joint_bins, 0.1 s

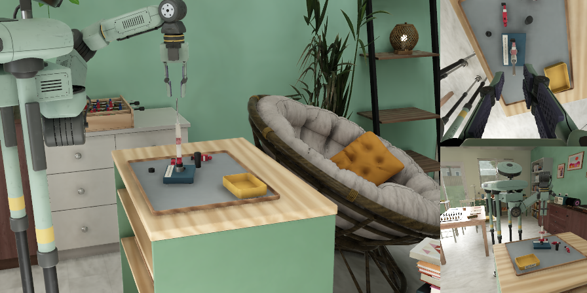R joints -68 118 60 109 52 105 -110, 593 13 294, 0 0 -100, 83 -56 0, 30. Torso joints 619. Base. Camera -270 -1560 615, 52 81 -27, 83 -55 -2

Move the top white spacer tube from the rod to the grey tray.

127 125 132 134 131 123 127 64 128 128 128 128
